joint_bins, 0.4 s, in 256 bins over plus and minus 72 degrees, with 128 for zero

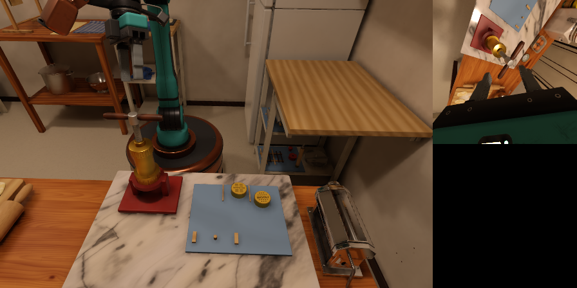R joints 0 -11 95 -1 68 53, 640 1 391, 47 -1 -88, 70 61 36, 60. Camera 1192 154 628, -77 7 -64, 8 100 1

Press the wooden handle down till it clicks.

128 128 128 129 128 127 139
